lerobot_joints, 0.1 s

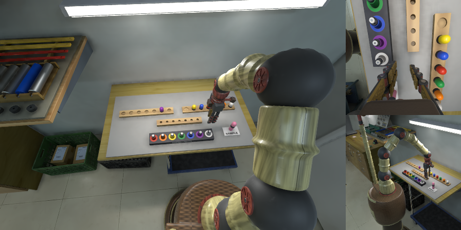R joints 2 9 32 100 0 39 -99, 539 -21 102, -1 0 -100, 99 12 -1, 36. Torso joints 288. Camera 48 194 861, 55 2 -83, 3 -100 0
{"j1.pos": 2.4, "j2.pos": 9.0, "j3.pos": 32.0, "j4.pos": 99.8, "j5.pos": -0.2, "j6.pos": 39.2, "j7.pos": -99.0, "grip.pos": 27, "t1.pos": 287.5}

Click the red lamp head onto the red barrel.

{"j1.pos": 2.8, "j2.pos": 15.1, "j3.pos": 30.2, "j4.pos": 92.7, "j5.pos": -0.2, "j6.pos": 41.6, "j7.pos": -99.3, "grip.pos": 31, "t1.pos": 287.5}
